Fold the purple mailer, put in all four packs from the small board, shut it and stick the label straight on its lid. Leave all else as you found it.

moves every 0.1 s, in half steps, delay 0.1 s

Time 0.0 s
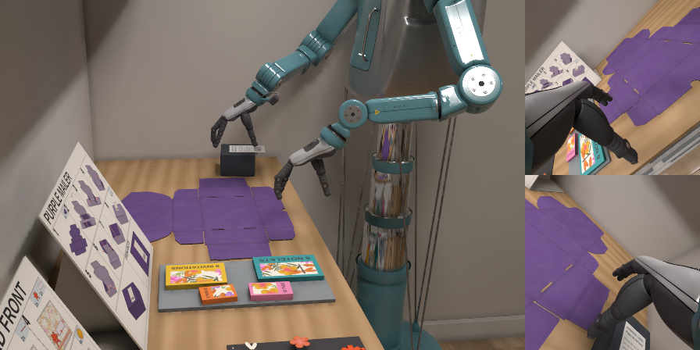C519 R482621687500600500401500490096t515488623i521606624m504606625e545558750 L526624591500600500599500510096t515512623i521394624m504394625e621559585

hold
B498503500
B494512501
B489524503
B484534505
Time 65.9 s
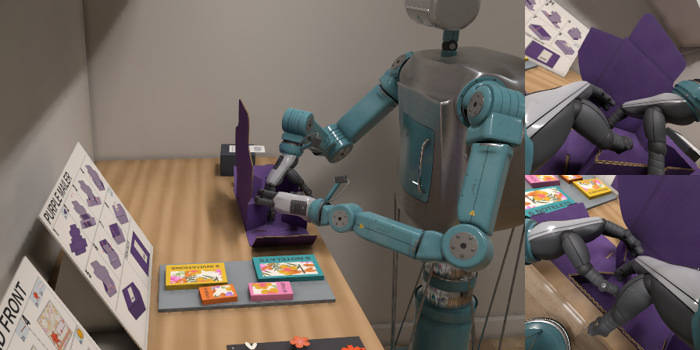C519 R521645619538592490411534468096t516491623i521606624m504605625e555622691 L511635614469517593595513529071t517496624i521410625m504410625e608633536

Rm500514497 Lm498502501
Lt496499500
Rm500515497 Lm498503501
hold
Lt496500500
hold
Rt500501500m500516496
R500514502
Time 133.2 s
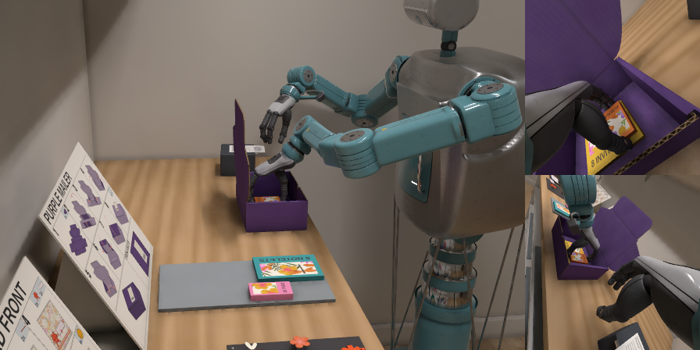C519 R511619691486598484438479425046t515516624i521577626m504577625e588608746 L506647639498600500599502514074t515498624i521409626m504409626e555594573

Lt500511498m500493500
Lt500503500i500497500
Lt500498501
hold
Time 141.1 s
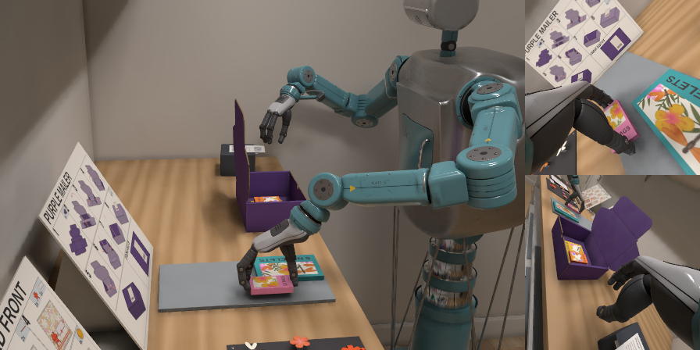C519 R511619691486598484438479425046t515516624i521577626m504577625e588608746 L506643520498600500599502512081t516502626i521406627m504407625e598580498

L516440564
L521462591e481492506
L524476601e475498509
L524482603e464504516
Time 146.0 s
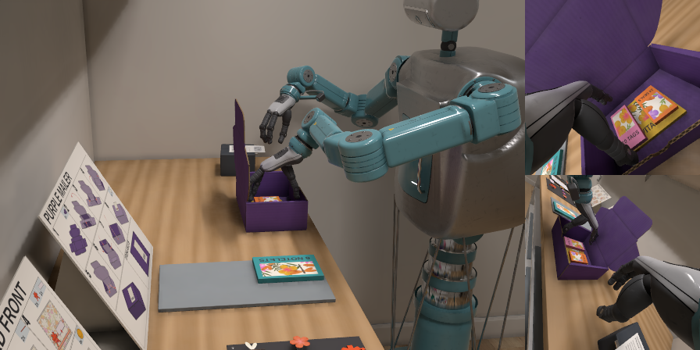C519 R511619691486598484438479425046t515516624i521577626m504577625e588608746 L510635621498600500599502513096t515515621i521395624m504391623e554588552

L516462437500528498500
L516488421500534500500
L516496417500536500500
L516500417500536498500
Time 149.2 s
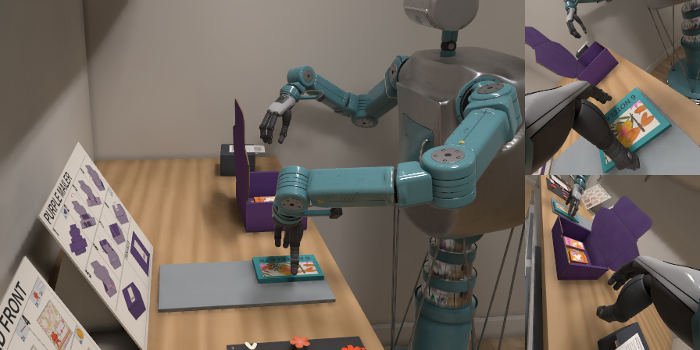C519 R511619691486598484438479425046t515516624i521577626m504577625e588608746 L516644544500600502514502401096t515519619i521392623m504387622e584584506

L500522500
hold
hold
hold
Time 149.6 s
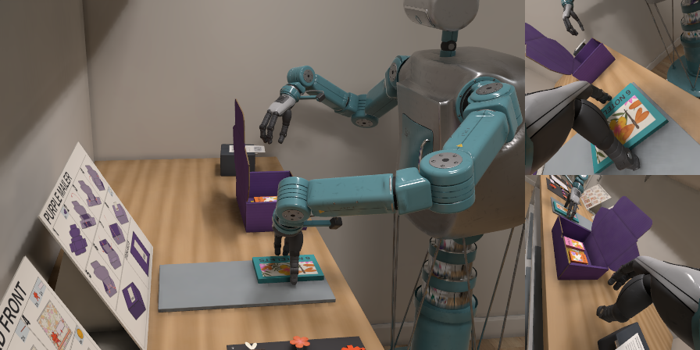C519 R511619691486598484438479425046t515516624i521577626m504577625e588608746 L516649544499600502514502401096t515519619i521392623m504387622e584586506

Lt500495503i500507502m500506503
hold
Li500506502m500506503
Lt500495502i501497499m500505501
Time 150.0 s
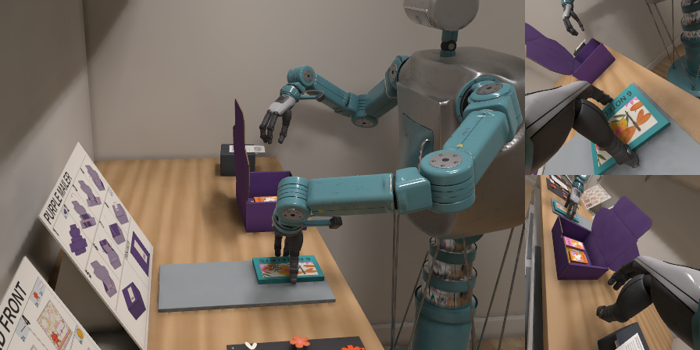C519 R511619691486598484438479425046t515516624i521577626m504577625e588608746 L516649544499600502514502401096t515516622i520400626m504392625e584586506

Lt500499501m500505501
Lm500505500
Lm500505500
Lm500504500
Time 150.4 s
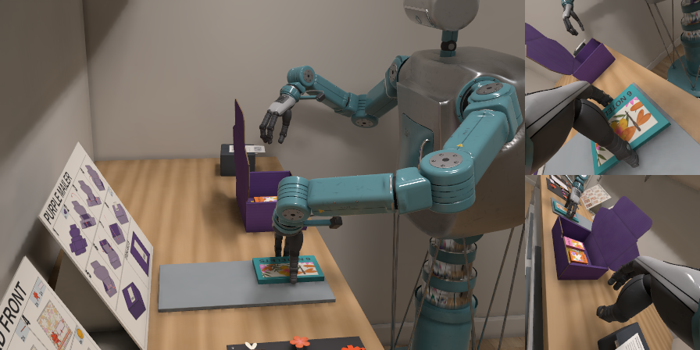C519 R511619691486598484438479425046t515516624i521577626m504577625e588608746 L516649544499600501514502401096t515515622i521399626m504398625e584586506

Lm500505500
Lm500505500
Lm500501500
Lt500490503i500501500m500501500
Lt500484504i500505501m500503500
Lt500480505i500508502m500506500
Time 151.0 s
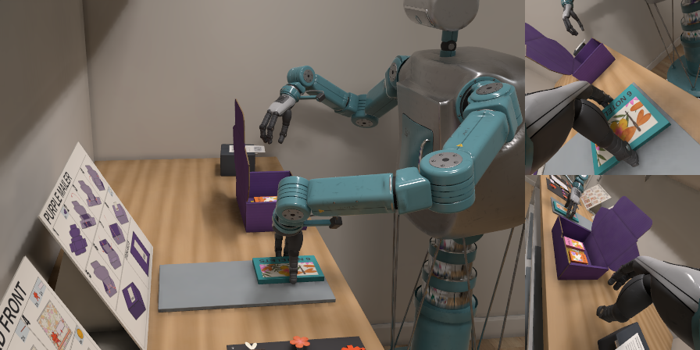C519 R511619691486598484438479425046t515516624i521577626m504577625e588608746 L516649544499600501514502401096t515514622i521400626m504401625e584586506

hold
hold
L500498500
L500490500t501483504
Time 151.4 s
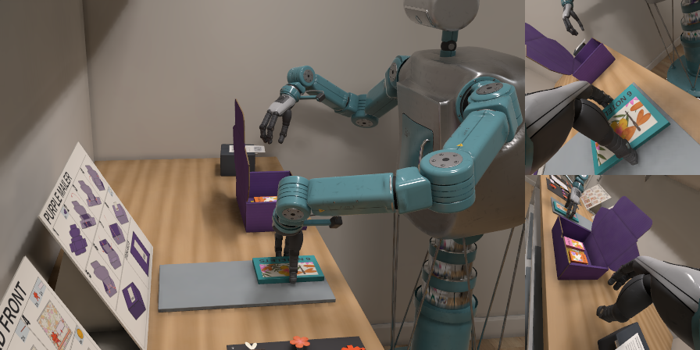C519 R511619691486598484438479425046t515516624i521577626m504577625e588608746 L516648544499600501514501401096t515512623i521401626m504402625e584586506

L500464502e503478492
L500426502500496500500
L501418508500488500500
L502444518500476500500
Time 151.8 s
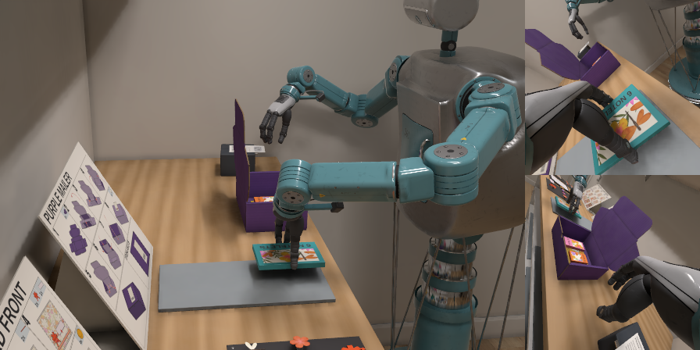C519 R511619691486598484438479425046t515516624i521577626m504577625e588608746 L516638545499600501517501401096t516512623i521401626m504402625e585582505

L504472524502466500500
L503486526502462500500
L503490528500464500500
L503492528500464500500
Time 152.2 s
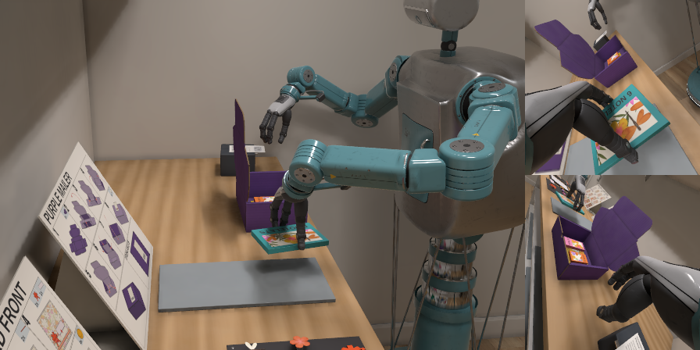C519 R511619691486598484438479425046t515516624i521577626m504577625e588608746 L517632550499600501540502408096t516512623i521401626m504402625e590578501

L503492528502462500500
L503490526502462500500t499484504e509482493
L505490527500464500500
L503490528500464500500
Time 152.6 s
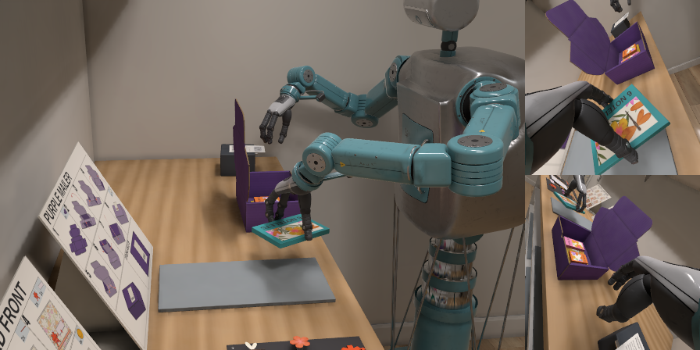C519 R511619691486598484438479425046t515516624i521577626m504577625e588608746 L517630556498600501564502423096t515512623i521401626m504402625e593576499

L503492528502464500500
L505492529502464500500
L505492529500464500500
L503490528500462500500
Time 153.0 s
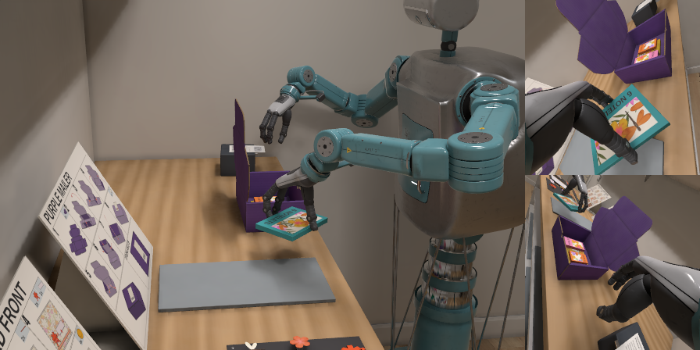C519 R511619691486598484438479425046t515516624i521577626m504577625e588608746 L518628562498600501582502442096t515512623i521401626m504402625e593574499

L501490528502462500500
L503492528502464500500
L503492526500464498500
L503492528500462498500t500485504m500506501
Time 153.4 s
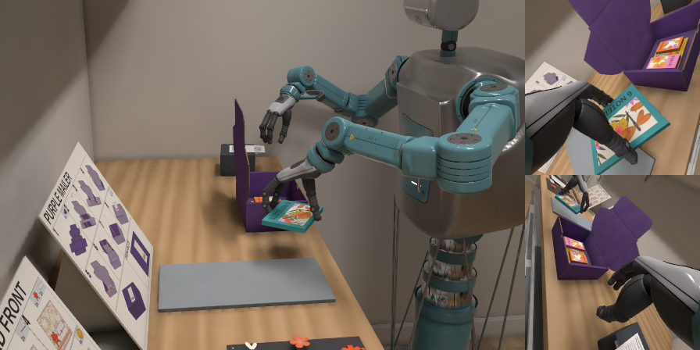C519 R511619691486598484438479425046t515516624i521577626m504577625e588608746 L519627568498600501594502467096t515512623i521401626m504402625e589575501

L501492530500462500500
L503492534500464500500e454502534
L497494552500468500500e439502548
L490498579500474500500e422508570
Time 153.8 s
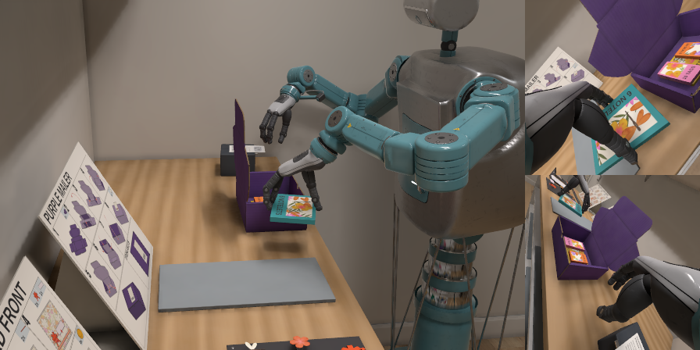C519 R511619691486598484438479425046t515516624i521577626m504577625e588608746 L519625575498600500600502494096t515512623i521401626m504402626e580577507

L484502599500482500500e417514588
L481504605500488500500e424512595
L481504603500492500500e436510598
L481504603500494502500e445508601
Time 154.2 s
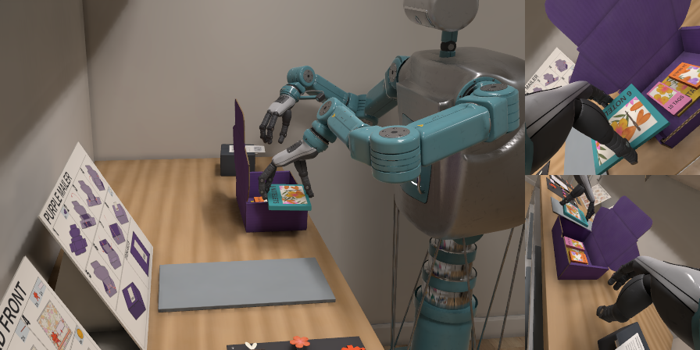C519 R511619691487598484438479425046t515516624i521577626m504577625e588608746 L516625596498600500600502507096t515512623i521401626m504402626e564579524

L481506605500494502500e453508604
L481506605500494500500e461508607
L481506603500494500500e471504608
L481504603500494502500e481502607
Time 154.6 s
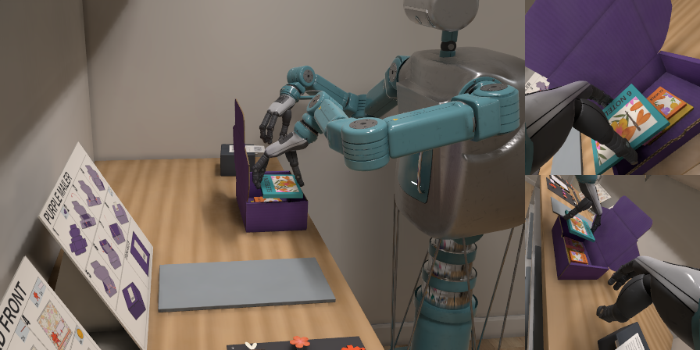C519 R511619691487598484438479425046t515516624i521577626m504577625e588608746 L512627618498600500599502512096t515512623i521401626m504402626e553581546

L486504581e489502583
L494502540
L497500506502500500500
Lt501486503i499507501
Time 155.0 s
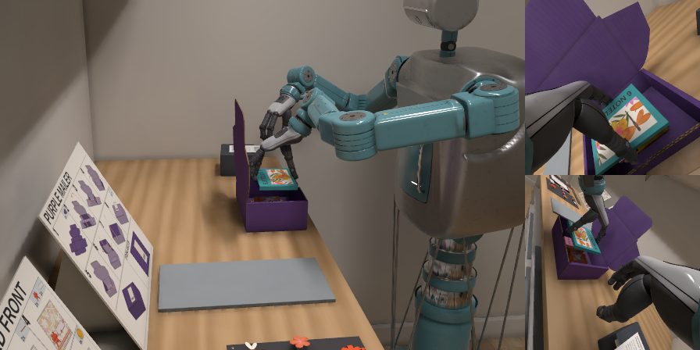C519 R511619691487598484438479425046t515516624i521577626m504577625e588608746 L509627632498600499599502514096t515512623i521401626m504402626e551581564

hold
L498514502
L492540499
L492558497500498500500t501483504i500505501
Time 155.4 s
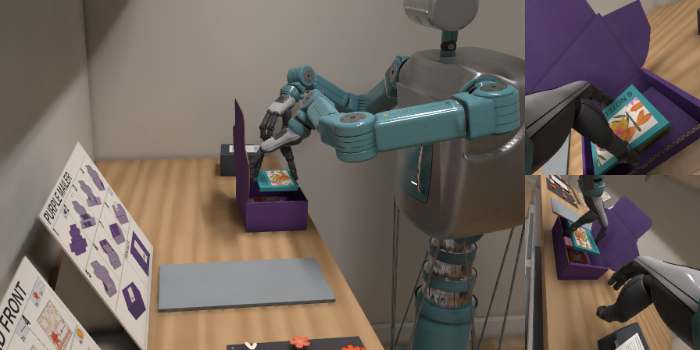C519 R511619691486598484438479425046t515516624i521577626m504577625e588608746 L509630632498600500599502514096t515513623i521402627m504403626e551582563

L494564499
L500554500
L502538500
L500520500e502504500
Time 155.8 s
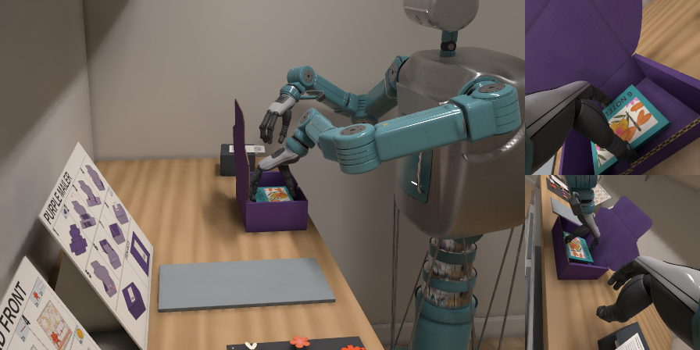C519 R511619691486598484438479425046t515516624i521577626m504577625e588608746 L508642631498600500599502515096t516513623i521402627m504403626e552589564

L500508500
hold
hold
L500502500t500492502i500502501m500502500
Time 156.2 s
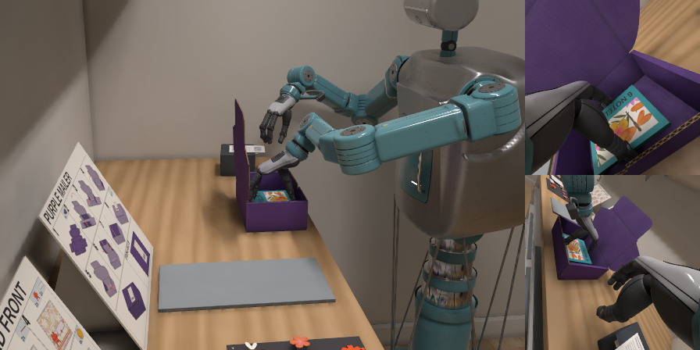C519 R511619691486598484438479425046t515516624i521577626m504577625e588608746 L508644631498600500599502515096t516513623i521402627m504403626e553589564

Lt500501500i500499500m500501500
Lm500499500
L500500500t500501499i500498499m500498500
Lt500501499i500498499m500497500
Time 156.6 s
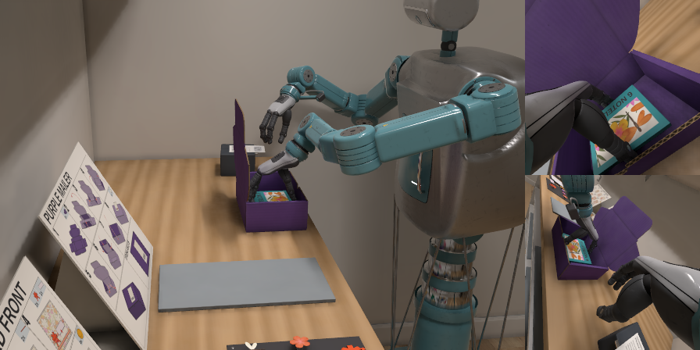C519 R511619691486598484438479425046t515516624i521577626m504577625e588608746 L508644631498600500599502515096t516516622i521401626m504402626e553589564

Lt500504498i500497499m500497500
Lt500505497i500490496m500491498
Lt500503498i500485494m500490498
Li500489495
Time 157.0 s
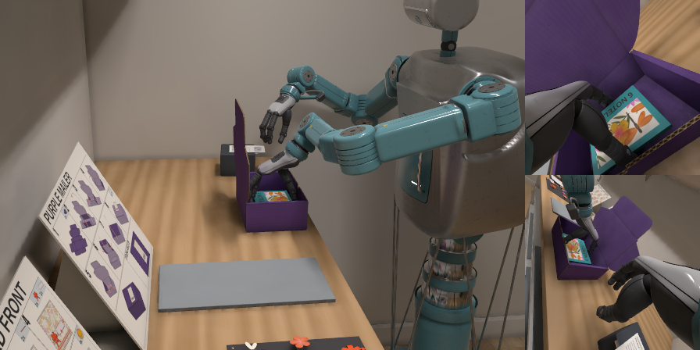C519 R511619691486598484438479425046t515516624i521577626m504577625e588608746 L508644631498600500599502515096t516519620i521398625m504396625e553589564

Lt500501499i500494497m500496499
Lt495500498
Lt499501498
Lt499502498
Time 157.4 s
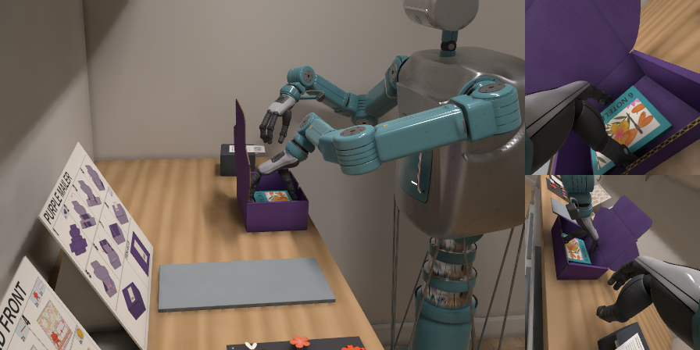C519 R511619691486598484438479425046t515516624i521577626m504577625e588608746 L508644631498600500599502515096t514519619i521394624m504390624e553589564

Lt502499501
Lt497497503i501495498
hold
Lt501498502
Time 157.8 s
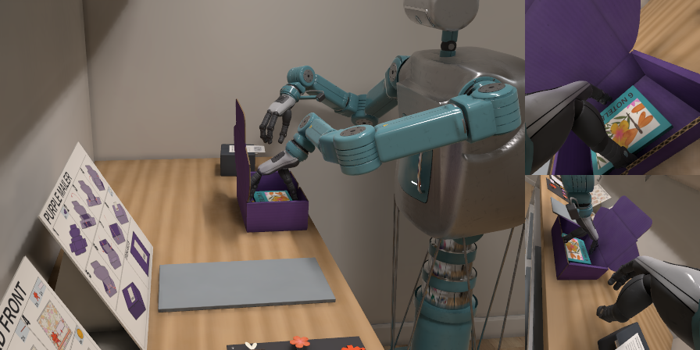C519 R511619691486598484438479425046t515516624i521577626m504577625e588608746 L508644631498600500599502515096t513518620i521393624m504390624e553589564

Lt501498501i500497499
L500480500t505499501
L504444500i500499499
R498498498 L506418497t502500500
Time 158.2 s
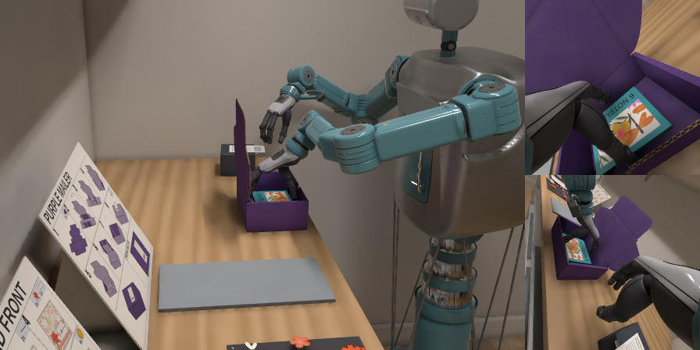C519 R511619691486598484438479425046t515516624i521577626m504577625e588608746 L508641631498600500599502515096t515516621i521390623m504390624e553589564

R497498494 L507410493500502502500e489452487
R494494483 L508414485499506508500e492452475
R489490469 L509418471499510514500e496458459
R484486456 L510420461498512518500e502460446
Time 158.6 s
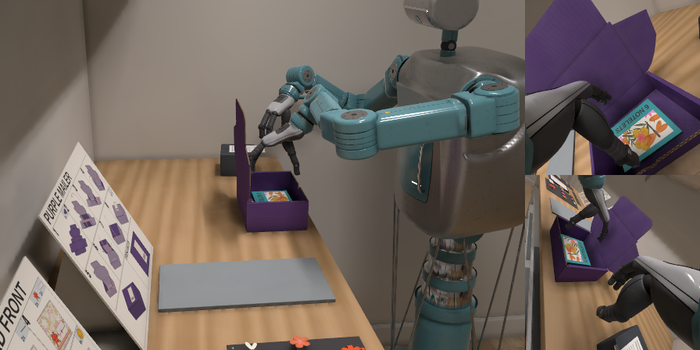C519 R510618689486598484438479425046t515516624i521577626m504577625e587608746 L509622629493600500599507512096t516516621i521391622m504390624e551580561

R483486454498498500500 L510422457498512518500e504460442
R483484454 L510422457498514518500
R483484454 L510424457498514520500
R486486462500500500500 L507440467498510516500
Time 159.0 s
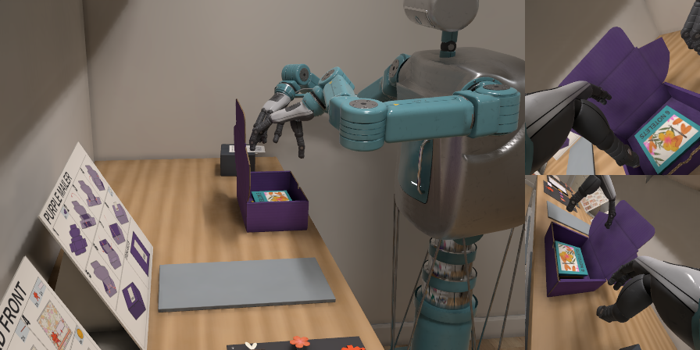C519 R507615679487598483438479424046t515516624i521577626m504577625e578608742 L511605620479598500598521502096t516516621i521391622m504390624e551571549

L506472484
R498500498
L500500502500500500500
hold
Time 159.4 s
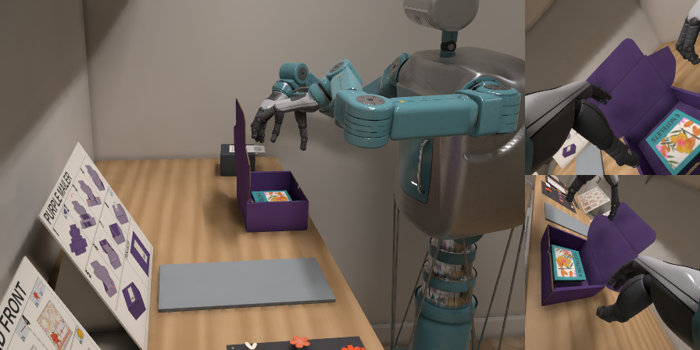C519 R505614675487598484438479424046t515516624i521577626m504577625e573608740 L512599617474597501597526498096t516516621i521391622m504390624e553568543

B496499500
B484495499
B470490497
B461487497
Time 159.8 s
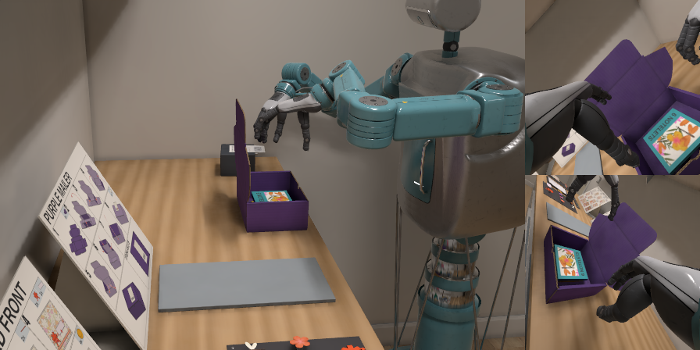C519 R509614677487598484438479424046t515516624i521577626m504577625e576608741 L515599619474597501597526498096t516516621i521391622m504390624e556568544

L504498502 B460487497
B470490498
B486496499
R494502497
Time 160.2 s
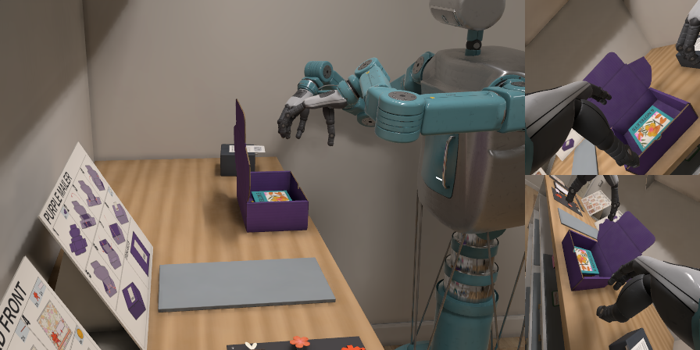C519 R525613686486598483437479425046t515516624i521577626m504577625e593608749 L531599628474596501596526497096t516516621i521391622m504390624e570568553

hold
hold
hold
hold
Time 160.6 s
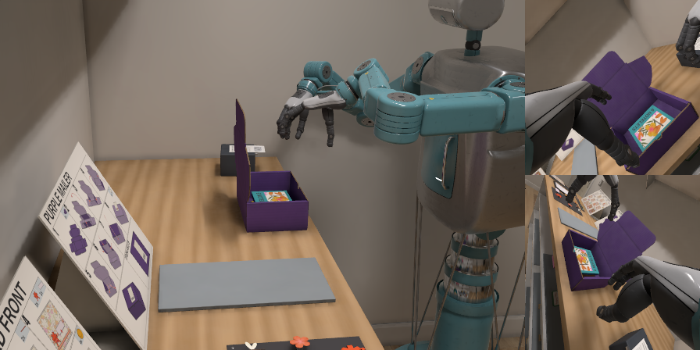C519 R524614686487598484437479425046t515516624i521577626m504577625e593608749 L530599627474597501597526497096t516516621i521391622m504390624e570568553

hold
Rt500504500i500495500m500496500 L476470500499498510500t499495502i500504502m500506501
Rt500505500m500495500 L452440502500494522500t499490503i500510503m500511501
Ri500494500 L440430502499492528500t499488503i500512503m500512501
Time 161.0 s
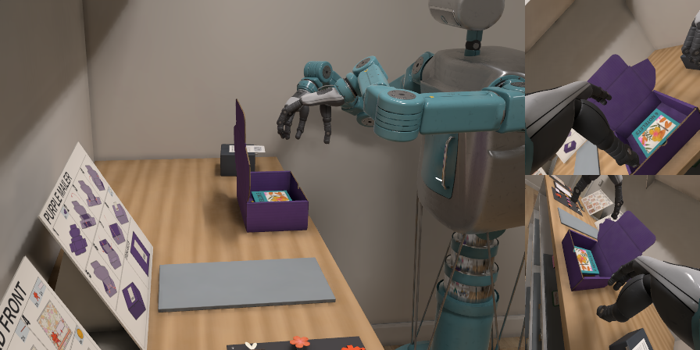C519 R524614686487598484437479425042t515518624i521575626m504575625e593608749 L526594627469595500595531499096t515515622i521392623m504393624e570567553

R498502498t500504500i500494500m500495500 L438434500499494528500t500491502m500510501
R493510483t500504500i500496500m500496500 L432440502500494524500i500509501m500511501e496474518
R485518466t500504500 L425448503500492520500i500511500m500513500e496474524
R477530448t500502500i500497500m500499500 L417464504501490516500t500496500i500512500m500512500e493484535
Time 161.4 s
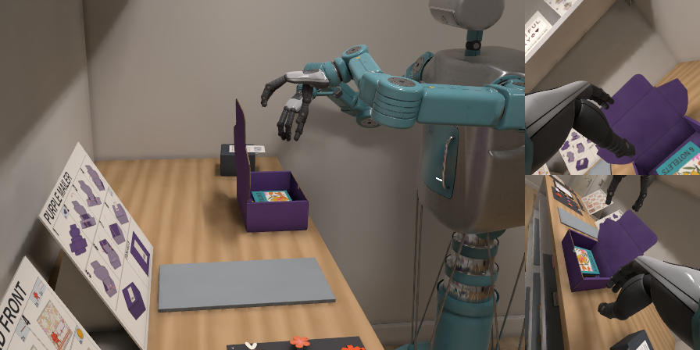C519 R523615683487598484437479425031t515523624i521569626m504570625e592609748 L512581627452588498588548503083t515504624i521405626m504407625e570561556

R470542435t501509498i500493498m500497499 L413476506499488514500t500491500i500510500m500512500e492492541
R467546425t500501500i500499500m500499500 L411484506499488512500t500488500i500511500m500512500e492496547
R468542429i500502500 L415486506499490510500t500489500i500512500m500512500e493496550
R480526454 L447492503499494508500t500489500i500512500m500512500
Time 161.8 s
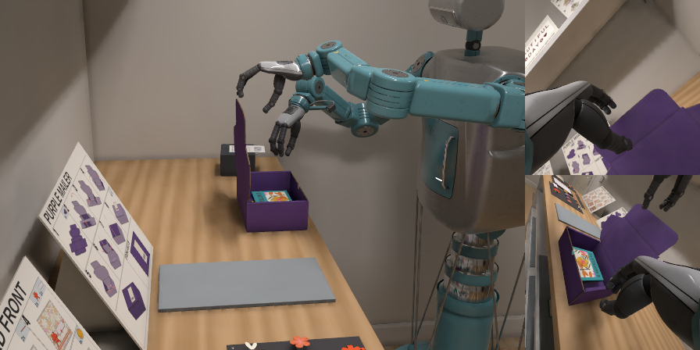C519 R517624669487598484437479425023t515528624i521565625m504568625e586614738 L493575628445583493583555510058t515494625i521420626m504422625e568558565

L484496503t500489500i500511500m500505500
Lt500489500i500506500m500505500
Lt500489500i500504500
Lt500499500i500503500
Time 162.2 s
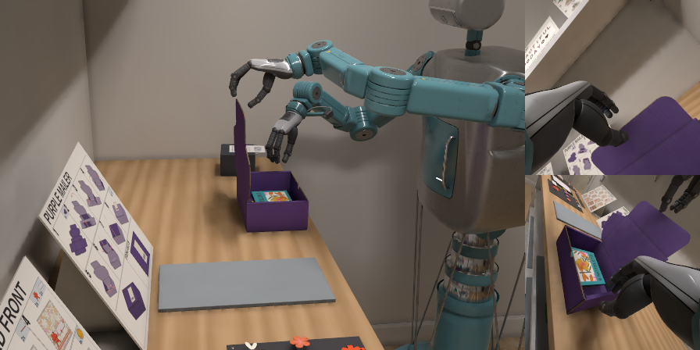C519 R515626665487598484437479425027t515525624i521568625m504568625e583616734 L488574629443582492581558511035t515482625i521431626m504431625e568558569

Lt501489498i500509498m500505499
L498502500t500497500i500500499m501500500
Lt500492499i500503499m500502499
Lt499500501i500495501m500498501
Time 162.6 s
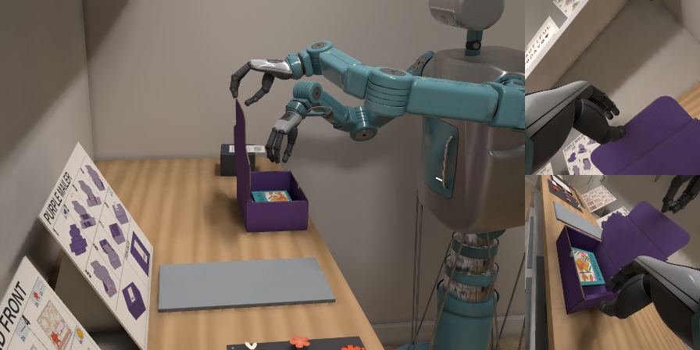C519 R515626665487598484437479425027t515525624i521568625m504568625e583616734 L488574629443582492581558511024t516474624i521436624m504434625e568558569

Lm500499500
R500498500
hold
Le498514504
Le498540504
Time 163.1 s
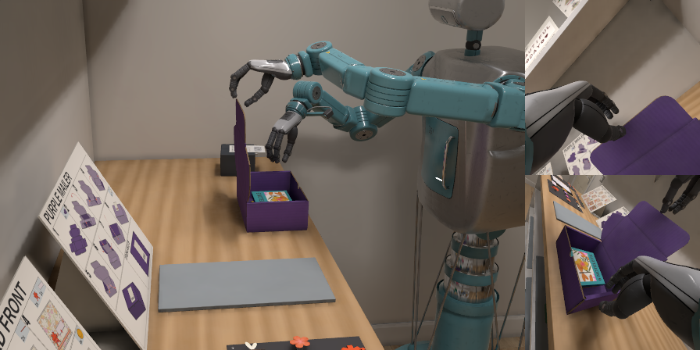C519 R515626665487598484437479425027t515525624i521568625m504568625e583616734 L488574629443582492581558511026t515474625i521433625m504433625e568558569

Le497558510
Le499562516
L500502502500500500500e500560522
L500500500e504560524
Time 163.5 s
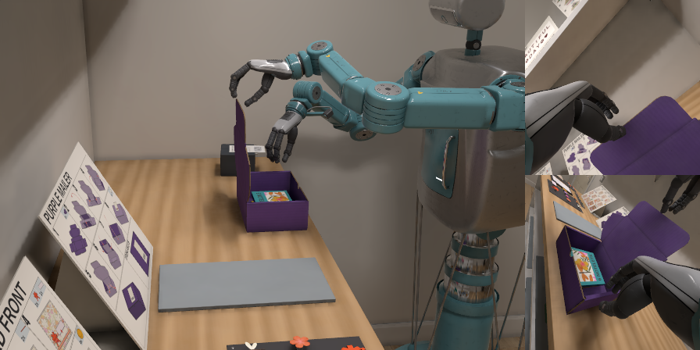C519 R515626665487598484437479425027t515525624i521568625m504568625e583616734 L488574629443582492581557511026t515474625i521433625m504433625e567569572

R500500500 Le505558529
Le508546523
L500502500
L500500500
